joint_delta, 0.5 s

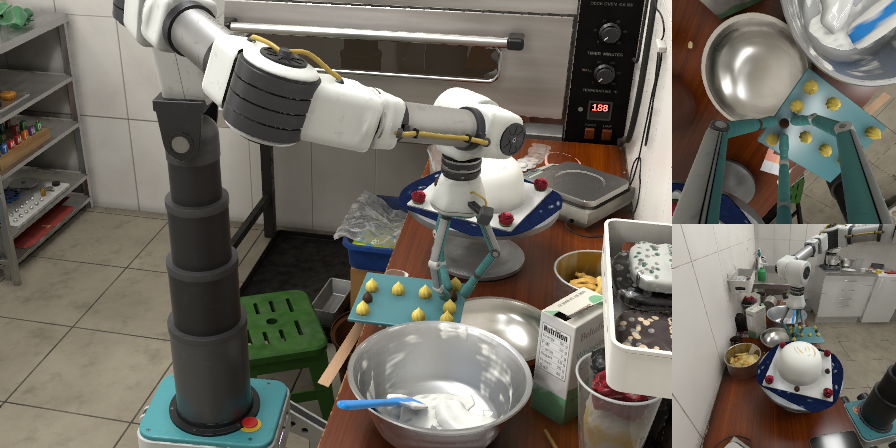R joints 80 55 -99 95 -98 73 43, 494 -256 889, 0 0 -100, -100 3 0, 24, tips 0 -18 199, 16 9 200, -16 9 200. Torso joints 452. Base. Camera 475 -1476 1628, -12 88 -46, 99 13 -1

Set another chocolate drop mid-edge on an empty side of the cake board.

R494499499497496494500501t500500500i500500500m500500500 B500500500
